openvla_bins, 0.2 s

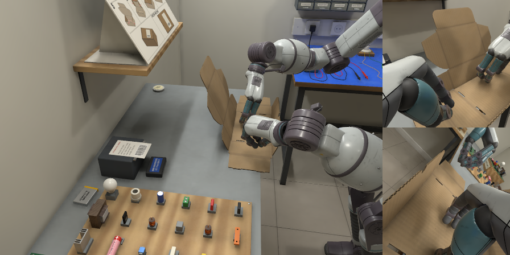R 219 -46 1240, -23 80 55, -20 51 -84, 52, tips 21 21 153, 30 94 155, 6 94 154. L 218 44 1007, 12 46 88, 84 42 -34, 0, tips 20 -51 152, 30 -65 155, 6 -64 154. Base. Camera 1467, -1 -84 -55

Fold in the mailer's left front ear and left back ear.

128 128 128 128 128 128 123 128 128 128 128 128 128 128 128 128 108 142 130 143 135 88 0 128 128 128 128 128 128 128 128 128 128 128 128
